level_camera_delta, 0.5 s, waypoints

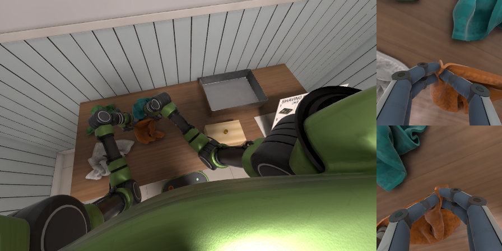R -210 751 414, -5 99 14, 100 5 -4, 1, tips 0 -9 143, 12 8 144, -12 8 144. L -341 751 351, -5 99 14, 84 -4 54, 0, tips 0 9 142, 12 -8 144, -12 -9 144. Base. Camera 835, 0 90 43, 100 0 0

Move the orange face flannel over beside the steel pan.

R547328486557482509499t500515493i500489495m500489495 L539328502553511522500t500487494i500510496m500509496 B500500500
